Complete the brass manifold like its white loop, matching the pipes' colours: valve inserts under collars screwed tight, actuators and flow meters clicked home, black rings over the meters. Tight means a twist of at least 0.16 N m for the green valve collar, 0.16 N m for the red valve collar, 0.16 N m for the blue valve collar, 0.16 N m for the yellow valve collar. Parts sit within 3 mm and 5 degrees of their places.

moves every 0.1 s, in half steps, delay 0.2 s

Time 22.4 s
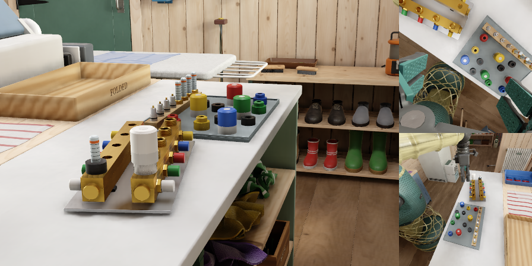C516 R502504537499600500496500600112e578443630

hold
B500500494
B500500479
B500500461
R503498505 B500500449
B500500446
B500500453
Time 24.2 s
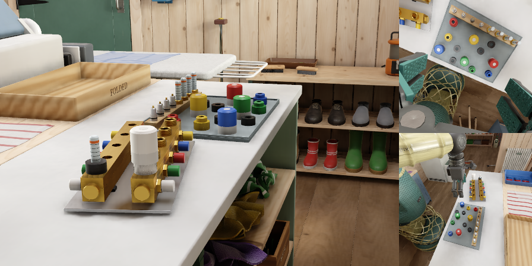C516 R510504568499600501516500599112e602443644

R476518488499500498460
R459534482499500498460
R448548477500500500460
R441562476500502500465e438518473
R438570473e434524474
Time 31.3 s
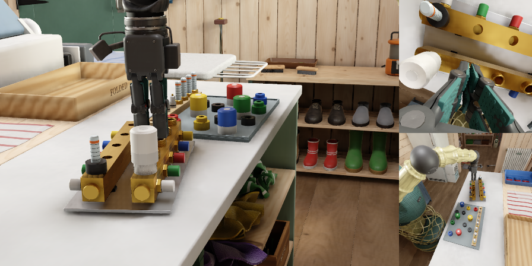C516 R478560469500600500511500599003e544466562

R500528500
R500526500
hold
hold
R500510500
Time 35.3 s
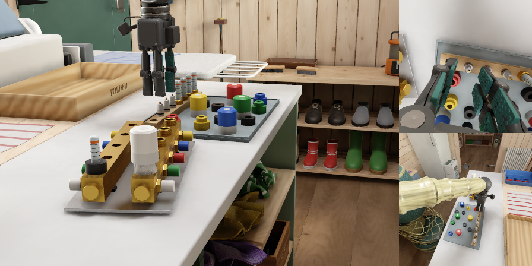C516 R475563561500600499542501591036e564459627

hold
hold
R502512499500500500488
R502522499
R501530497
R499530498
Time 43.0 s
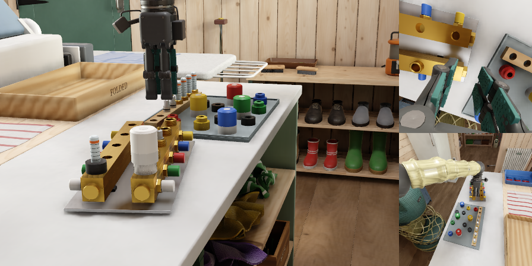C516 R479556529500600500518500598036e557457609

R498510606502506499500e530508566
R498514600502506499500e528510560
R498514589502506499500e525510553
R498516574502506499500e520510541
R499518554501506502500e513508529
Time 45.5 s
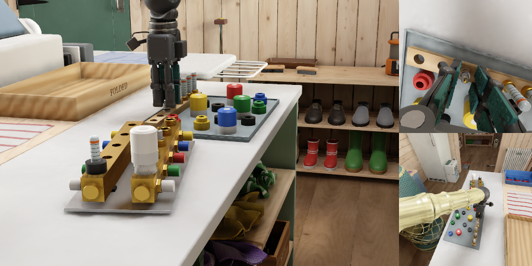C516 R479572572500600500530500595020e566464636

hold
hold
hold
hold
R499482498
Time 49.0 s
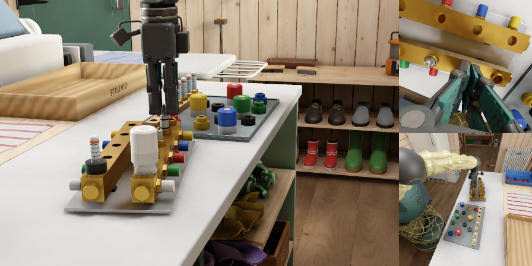C516 R481559501500600500511500599002e550459589

R500528500
R500528500
R500526500e490514502
R500524500
R500522500
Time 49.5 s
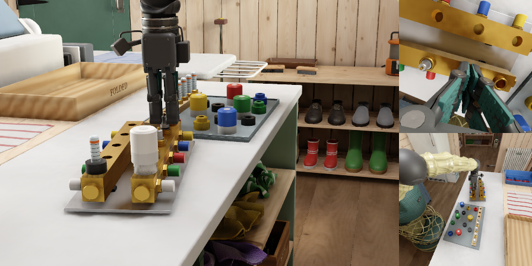C516 R481563501500600500511500599002e549460588

R500518500
hold
R500510500
R500504500
hold
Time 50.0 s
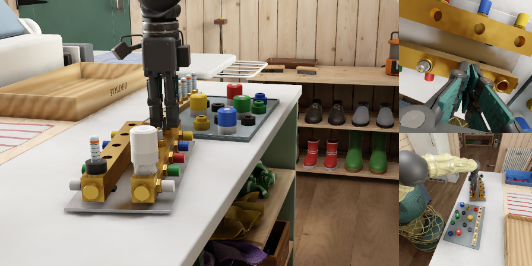C516 R481565501500600500511500599002e548461589

hold
R500504500500500500516
hold
hold
R500502500
R500490500
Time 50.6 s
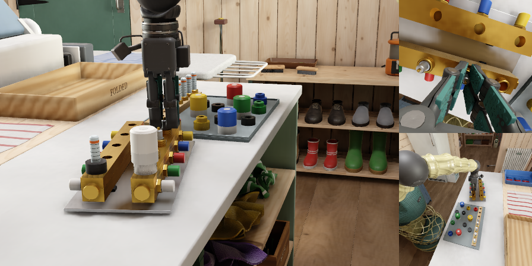C516 R481565501500600500511500599021e548461589

R502476499
R501466504
R501466513
R500470534500496500500e511494534
R500476560500486500500e514500559
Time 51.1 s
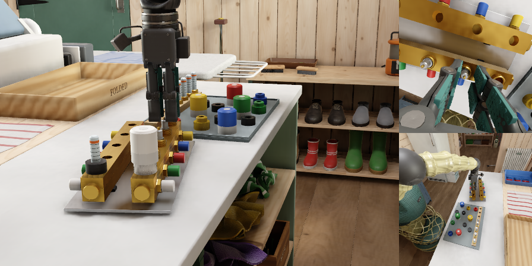C516 R481560502500600500511500599022e550459589

R500482582499476498514e517504577
R499486597500470500500e519508587
R500490601500466500500e521512593
R501492603500464500500e525516591
R499496603500464500500e526520589
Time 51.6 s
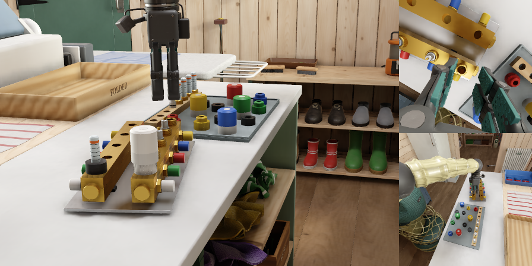C516 R481555522500600500491500600036e554459606

R499498603500464500500e527522586
R501500603502464499500e529524581
R501500603502464499500e531526580
R501504603502464499500e532528578
R499506601500464500500e533530573
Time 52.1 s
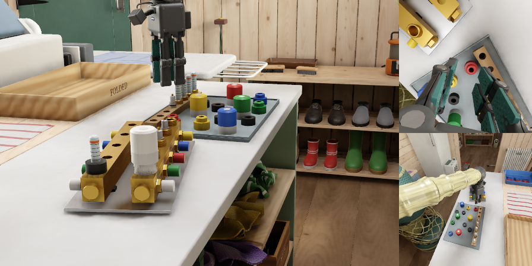C516 R482554550500600500458500591036e562464630

R499510592500464500500e530532566
R500510582500464500500e526530556
R499512565502464499500e520528546
R500514549503464501500
R501514530501470502500
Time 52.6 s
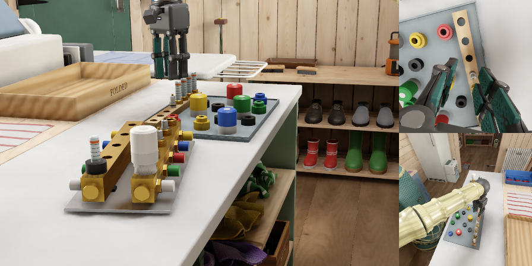C516 R482556575500600499430501571036e570473650

R501512514500480500500
R501508504500490500500
R500502500502496499500
hold
R499498498500500500500
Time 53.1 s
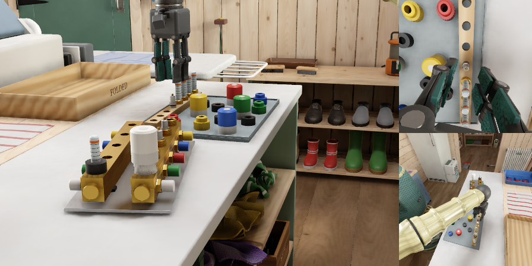C516 R482559581500600500417500556036e573478655

hold
R500508500500500500488
R500524500
R501540497
R501550497e489522504
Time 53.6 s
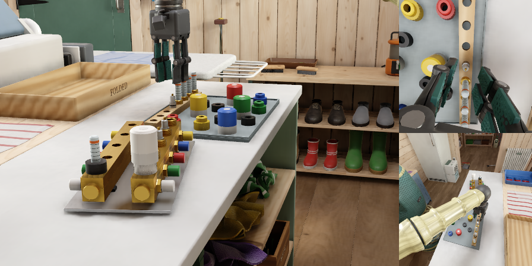C516 R482560581500600500417500556032e572478655

R500546500e490524506
R500532500
R500516500
hold
R500502500
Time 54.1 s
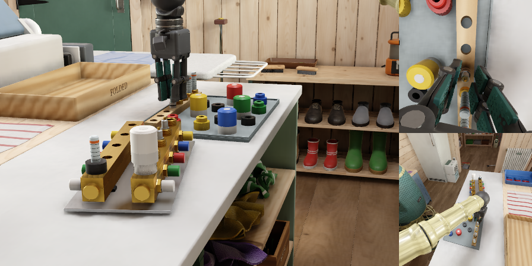C516 R482571581500600500417500556024e570482656

R500500500500500500476
hold
hold
hold
hold
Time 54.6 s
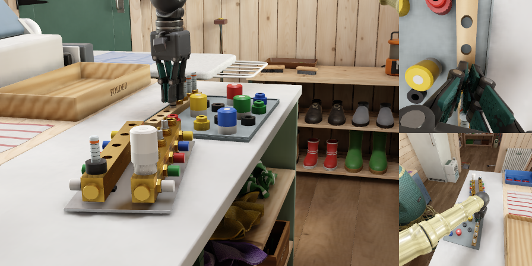C516 R482572581500600500417500556004e569482656

hold
R501484497
R500466496
R501452485
R500448468e499480486
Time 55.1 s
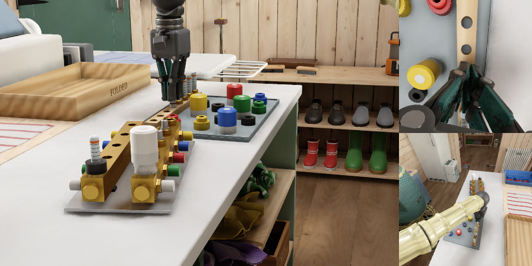C516 R482570581500600500417500556003e570482656

R502450439500494500500e486478469
R502458416500488500500e473476453
R503466398500484500500e465478443
R503472392500480500500e461482438
R501480392500478500500e460486436
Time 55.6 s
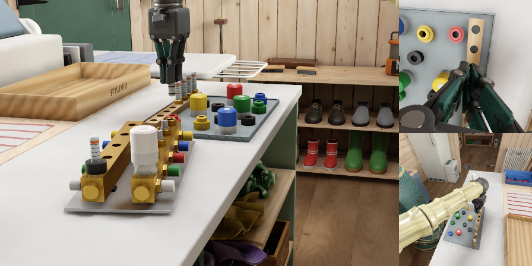C516 R482557566500600500414500551003e567476649

R501484392498478501500e459490434
R503490392498478501500e459494434
R504494393498478501500e461496432
R503498402500478500500e464500435
R503502413500478500500e467506442
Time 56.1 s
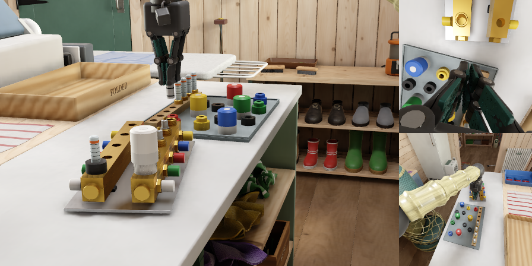C516 R483553537500600501405500532003e556472631

R502508433498478501500
R501512452498480501500
R501512476498484501500
R502510489500490500500
hold
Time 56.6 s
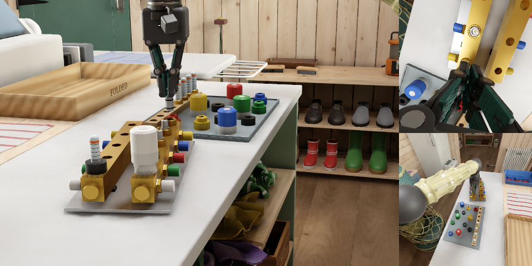C516 R483555518500600501401500513003e548473616

R499502498
R500500500
hold
hold
hold
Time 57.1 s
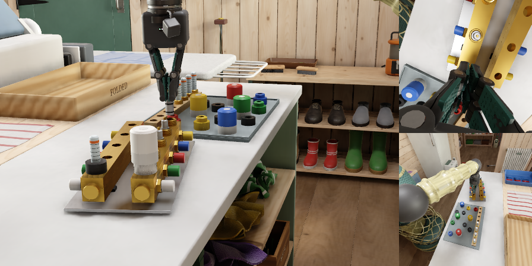C516 R483556517500600501400500510003e547474615

R500508500
R500516500
R500520500
R500518500
R502518499
R500522500e491516505
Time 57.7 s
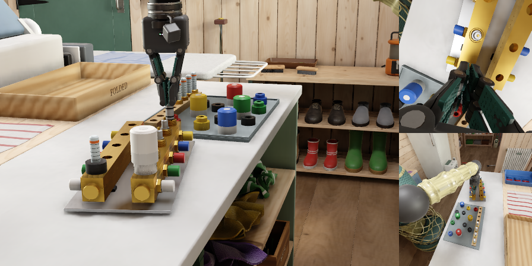C516 R483558517500600501400500510003e547475615

R500526500e491518505
R500528500
R500528500
R500526500
R500526500
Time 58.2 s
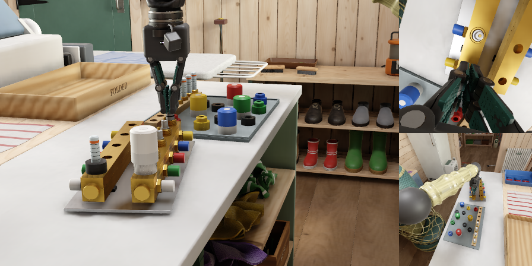C516 R483562517500600500400500510003e545477615

R500522500
R500516500
hold
R500510500
R500504500
hold
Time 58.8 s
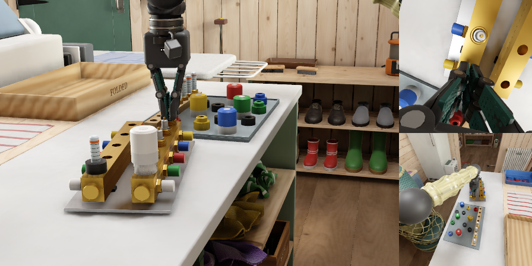C516 R483565517499600501400499510003e545477615

R500502500
hold
hold
R500502500500500500516
hold
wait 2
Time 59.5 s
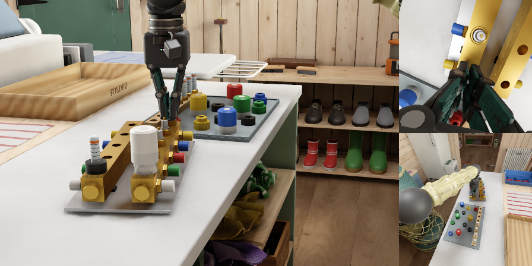C516 R483565517500600501400500510010e545477615

R500492500
R500478500
R503466503
R511464511e513490516
R521470526500496500500
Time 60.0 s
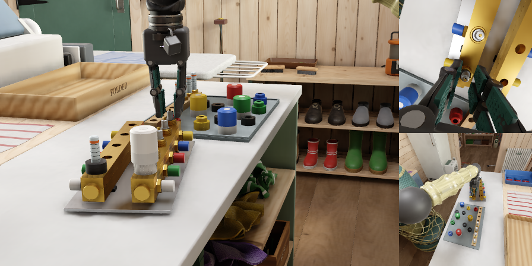C516 R483562518500600501400500510022e545476615

R538482548499490498500
R551488564499484498500
R561492575500480500500e548500584
R565496580500476500524e552506589
R565500580500476500500e556510588
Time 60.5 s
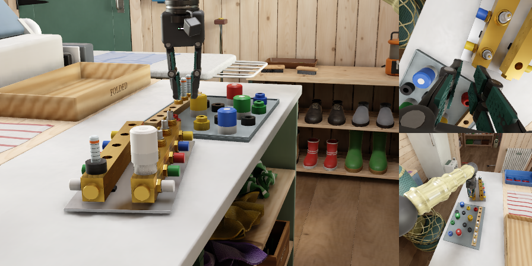C516 R492556529500600500400500501022e553473626

R565502580499476498500e557514585
R566504582501476497500e560516584
R563506581502476499500e561520579
R565510580500474500500e565526580
R565512580499474498500e569528578
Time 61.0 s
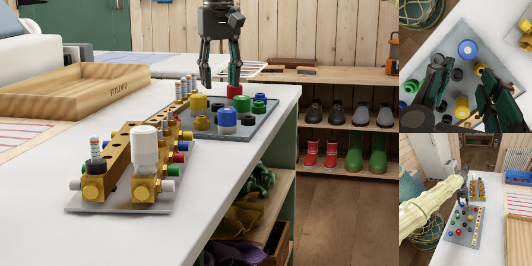C516 R510557551499600500402499479046e568476650

R563512581501476497500e572532575
R559514574502476499500e568534566
R552516563502476499500e561534558
R541516551502476499500e548532546
R529518536500476500500
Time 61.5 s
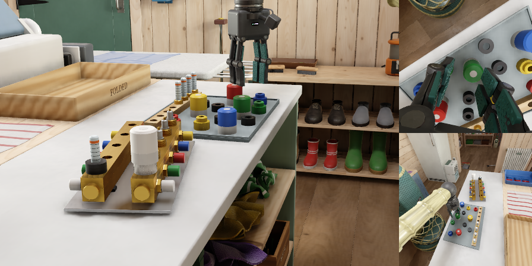C516 R527561572499600500410499457046e588484671

R519518522499480498500
R509512512501486497500
R503508503
hold
hold
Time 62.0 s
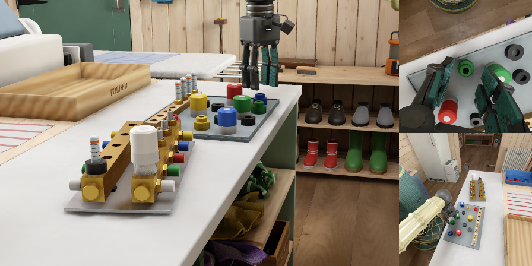C516 R533565579500600500419500441046e596491680

hold
hold
R498512501500500500488
R494526502
R496538501
R500544500
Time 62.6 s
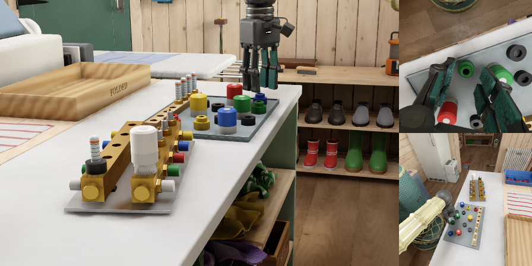C516 R533567580500600500419500441034e596491680

R502534499
R499520498e493516503
R499508498e496510501
R500504500
hold
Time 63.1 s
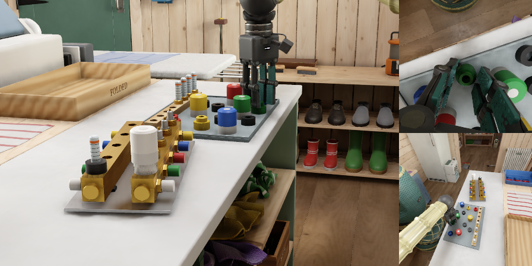C516 R532575580500600500419500441034e594495680

hold
R499500498500500500466
hold
hold
hold
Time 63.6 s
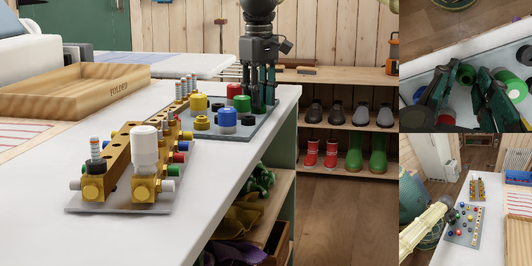C516 R532575580500600500419500441024e594495680

R500500500
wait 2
R500484500
R500464500500498500500
R499444498500494500500
R499436496500488500500e512480498
